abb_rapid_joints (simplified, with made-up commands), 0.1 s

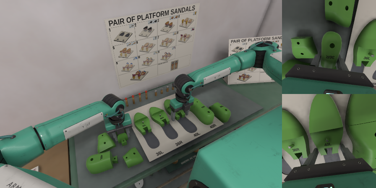R joints 87 35 -101 116 -98 79 -98, 484 -107 34, 1 0 -100, -1 -100 0, 77. L joints 90 49 -104 116 -96 78 -119, 506 214 39, 0 0 -100, -12 -99 0, 48. Torso joints 594. Base. Camera 84 257 614, 73 -28 -62, -42 -90 -8
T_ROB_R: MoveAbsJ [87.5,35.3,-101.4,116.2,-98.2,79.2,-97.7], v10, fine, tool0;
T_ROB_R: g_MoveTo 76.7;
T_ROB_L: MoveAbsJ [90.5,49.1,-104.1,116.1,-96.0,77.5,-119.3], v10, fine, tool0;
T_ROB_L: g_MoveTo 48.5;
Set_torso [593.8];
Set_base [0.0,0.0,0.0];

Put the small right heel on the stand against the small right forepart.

T_ROB_R: MoveAbsJ [88.1,35.4,-100.9,116.5,-97.4,79.7,-97.7], v30, fine, tool0;
T_ROB_L: MoveAbsJ [92.3,48.1,-102.1,117.3,-93.7,80.1,-107.6], v150, fine, tool0;
T_ROB_L: g_MoveTo 38.4;
Set_base [0.0,0.1,0.0];
